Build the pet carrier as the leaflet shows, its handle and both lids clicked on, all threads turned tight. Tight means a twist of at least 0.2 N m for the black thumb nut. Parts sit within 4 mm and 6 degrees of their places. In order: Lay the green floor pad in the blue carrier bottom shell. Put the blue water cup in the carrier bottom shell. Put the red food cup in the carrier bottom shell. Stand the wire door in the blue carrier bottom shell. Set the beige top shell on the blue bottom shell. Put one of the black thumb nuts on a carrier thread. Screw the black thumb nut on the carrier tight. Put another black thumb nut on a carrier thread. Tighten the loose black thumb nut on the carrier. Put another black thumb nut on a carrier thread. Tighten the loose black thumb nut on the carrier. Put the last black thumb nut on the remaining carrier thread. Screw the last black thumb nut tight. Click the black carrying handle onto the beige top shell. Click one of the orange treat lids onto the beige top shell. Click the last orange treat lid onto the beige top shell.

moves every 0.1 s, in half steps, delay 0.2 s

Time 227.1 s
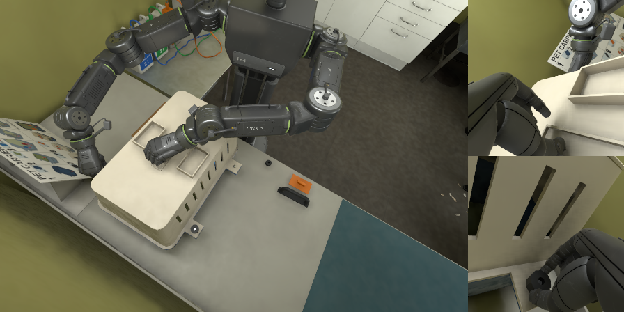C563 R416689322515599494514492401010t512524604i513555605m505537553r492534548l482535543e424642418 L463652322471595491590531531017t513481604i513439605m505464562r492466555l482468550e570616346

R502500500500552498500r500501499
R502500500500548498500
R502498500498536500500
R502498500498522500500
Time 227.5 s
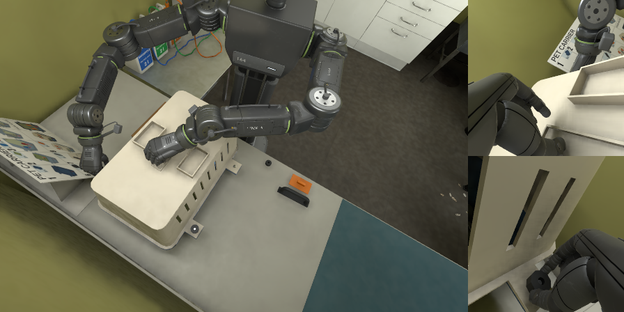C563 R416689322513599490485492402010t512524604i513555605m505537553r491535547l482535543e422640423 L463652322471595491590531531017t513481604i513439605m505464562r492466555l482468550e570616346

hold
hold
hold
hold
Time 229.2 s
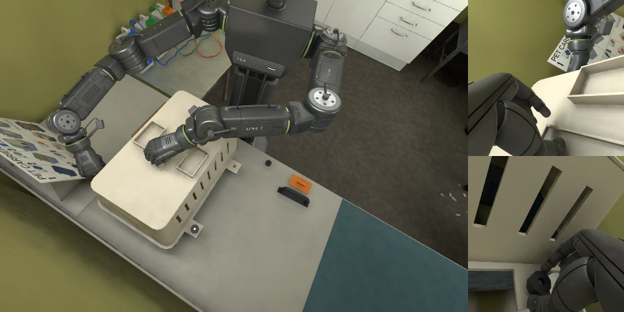C563 R416688322517599498543491410019t512518604i513561605m505537557r492534550l482534545e429642408 L463652322471595491590531531017t513481603i513439605m505464562r492466555l482468550e570616346

R502500500l500500503
Rr500500503
Rr500500502
Rm500500501l501500501
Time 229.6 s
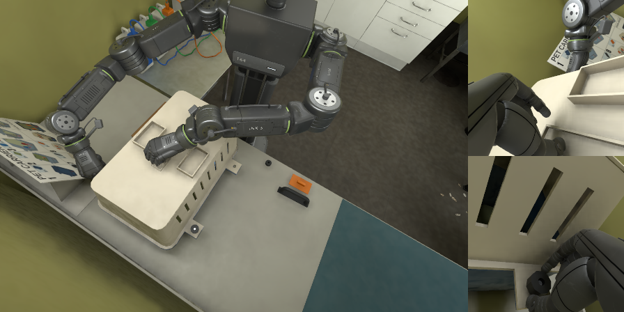C563 R416688322517599499543491410018t512518604i513561605m505537561r492534553l482533548e430641407 L463652322471595491590531531017t513481604i513439605m505464562r492466555l482468550e570616346

Rt500505500i500494500l501499501
Rt500511500i500489500
Rt500504500i500496499
Rt501513496i502486495m500500498r500500499l500500499
Rt503525490i504475489m500500497r500500497l500500498 Lt499516501
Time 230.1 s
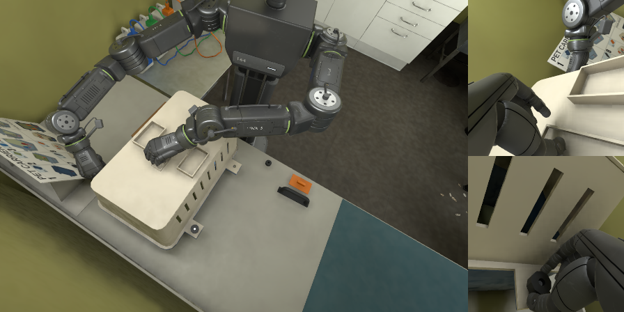C563 R416688322517599499543492410012t512522605i512557606m505536562r492534555l482533550e430641407 L463652322471595491590531531017t513481604i513439605m505464562r492466555l482468550e570616346

Rt504531486i506470485
Rt504529487m500500497l501500498
Rt508528488i497471485m500500497r500500498l501501498
Rt509529487r500500498
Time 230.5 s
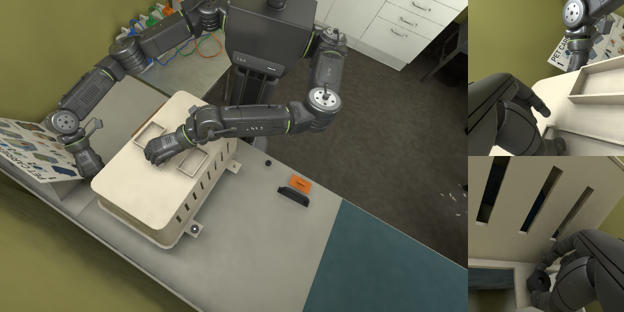C563 R416689322517599499543492410009t509524603i516555605m505536559r492534553l482533548e429641407 L463652322471595491590531531017t513481604i513439605m505464562r492466555l482468550e570616346

Rm500500497r500500498l500500498
Ri504471486r500500498l500500498
hold
R500500500500502500500m500500498r500500498l500500498
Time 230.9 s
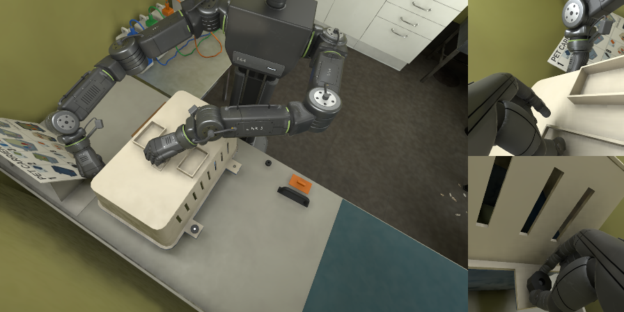C563 R416688322517599499543492410009t512524604i514555605m505537556r492534550l482533545e430641407 L463652322471595491590531531017t513481604i513439605m505464562r492466555l482468550e570616346

R500500500500514500500
R500500500500526500500
R502500502500540500500m500501499r500501499l500501499e470498552
R502500502498548500500
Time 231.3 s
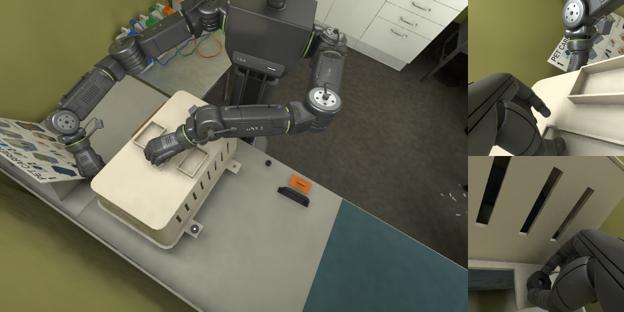C563 R416689322516599498538492408009t515524604i513555605m505537554r492533548l482533544e428642410 L463652322471595491590531531017t513481604i513439605m505464562r492466555l482468550e570616346

R502500502498552500500
R502500502498552498500
R502500500500554498500t503529487r499501499l500501500 L500522498
R502500500500554500500
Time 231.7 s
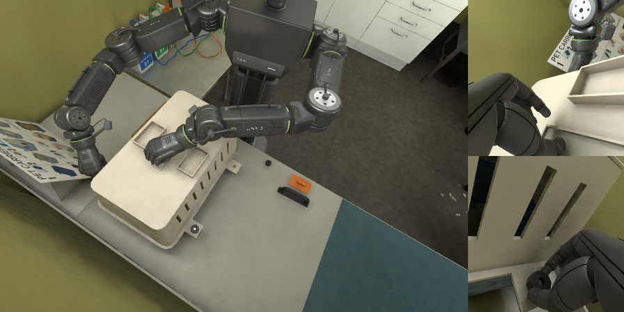C563 R416689322515599494514492401010t514524604i513555605m505538553r492534548l482534543e423641419 L463652322471595491590531531017t513481604i513439605m505464562r492466555l482468550e570616346

R502500500500550500500
R500500500498544500500
R500500500498530498500
hold
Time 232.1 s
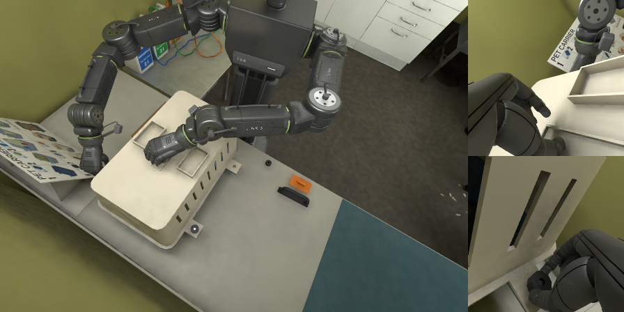C563 R416689322512599490485492401010t512524604i513555605m505538553r491535547l482535543e421639423 L463652322471595491590531531017t513481604i513439605m505464562r492466555l482468550e570616346

Lt499517502
R498500498500502500500
hold
Rt509530487r500501500
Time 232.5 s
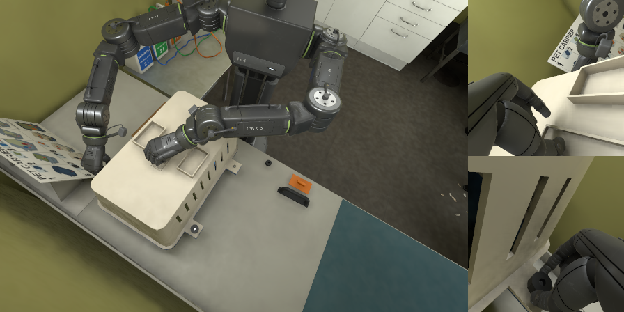C563 R416688322512599488476491403010t510524604i514555605m505538553r491535547l482535543e421639424 L463652322471595491590531531016t513480604i513439605m505464562r492466555l482468550e570616346

R498500500500500500500t505516495i502484495
R498498498502496500500t499500500i500500501r500499500 Lt500518500
R498498498502482500500t500499500i500501500r500499500
R498500498502462500500t500498500i500501500
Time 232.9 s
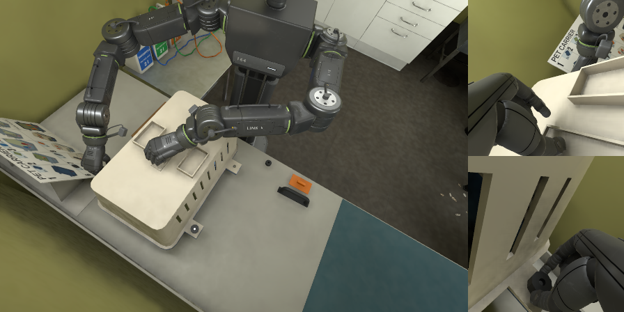C563 R416688322512599488476491403011t511524604i514556605m505538553r491536547l482535543e421639423 L463652322471595491590531531016t513480605i513439605m505464562r492466555l482468550e570616346

R496500498500444500500i500501499
R498500498500430500500t500498500i500502500
R500500496498424500500t500497500i500503500
R502500496498420500500
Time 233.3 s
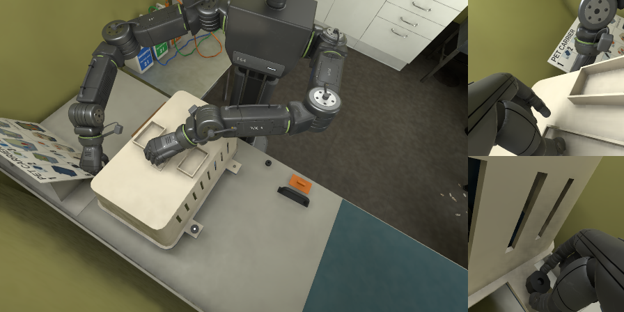C563 R416688322514599492497492400014t511522604i514558605m505538553r491535547l482535543e423640420 L463652322471595491590531531017t513481604i513439605m505464562r492466555l482468550e570616346

R504500498498432498500t500497500m500499503r500500501l500500501 Lt500518500
R504500498500456500500t501498501i499500500m500499506r500499505l500498504
R504500500500480500500m500499506l500499503
R502500500t502500501m500500505l501498504
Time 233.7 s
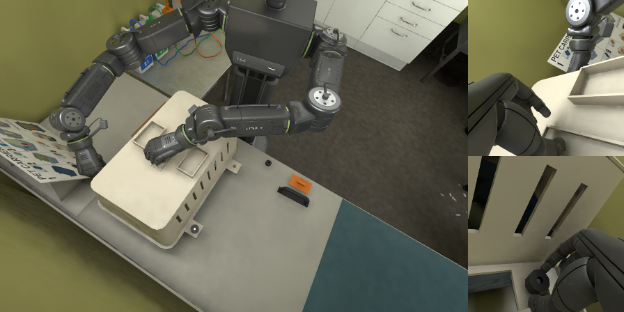C563 R416688322517599498538492408018t511518604i514561606m505537555r491535548l482535543e429641409 L463652322471595491590531531017t513481604i513439605m505464562r492466555l482468550e570616346

Rt501500500m500500504r500500502l500500502 Lt499517501
Rt501500500r500500502
Rt501504500i500497500r500500503l500500503
Rt500510500i500491500
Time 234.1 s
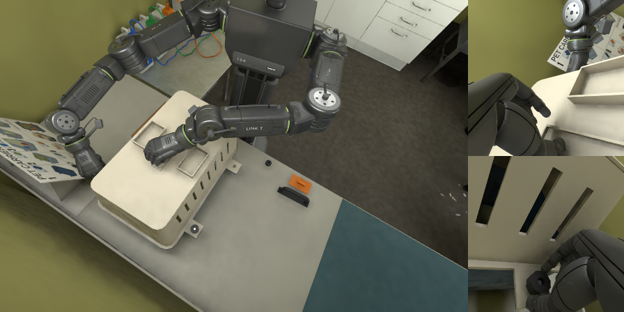C563 R416688322516599499543492410018t512518605i513561605m505536562r491534553l481534548e429641408 L463652322471595490590531531017t513481603i513439605m506464562r492466555l482468550e570616346

Rt500504499i500496499l501499502
Rt501513496i502486496m500500499r500500499l501500499
Rt503525490i504475490m500500497r500500497l501500498
Rt504532486i506469485
Rm500500497l501500498
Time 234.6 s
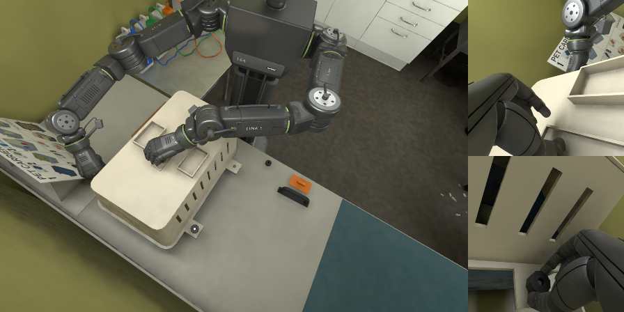C563 R416688322516599499543492410011t513523604i513557605m506536561r492534554l482533549e429641408 L463652322471595491590531531017t513481603i513439605m505464562r492466555l482468550e570616346

Rt504531486i506469485m500500497r500500498l500500498 Lt500516501
Rr500500498
Rt505531486m500500497r500500498l500500498 Lt500516502
hold
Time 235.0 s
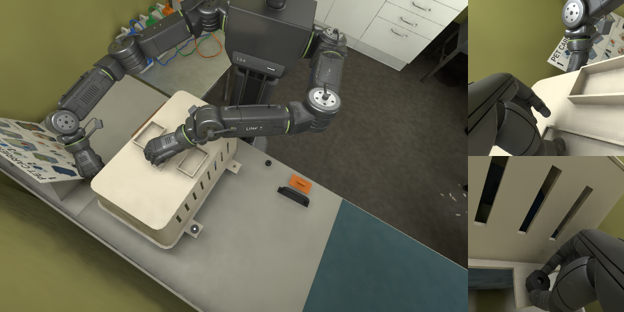C563 R416688322516599499542492410010t512524604i513556605m506536557r492534551l482533546e429641408 L463652322471595491590531531017t513481603i513439605m505464562r492466555l482468550e570616346

Ri506469485m500500497r500500498l500501498
Lt500516501
R502498500500506500500
R502498500500518500500m500501499r500501498l500501498
R504498502500532500500e475498544
R504498502500544500500
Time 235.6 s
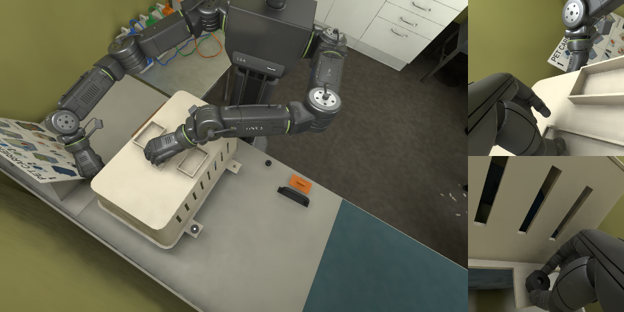C563 R416688322516599498539492408010t512524604i513556605m506537554r492534549l482534544e428641409 L463652322471595491590530531017t513481604i513439605m505464562r492466555l482468550e570616346

R502498502498550500500t505524491i504476491m500501499r500501499
R502500500498552500500t506516495i502484495
R502500500498554500500t508514497i501486496r500501499
R502500500498554498500r500501500
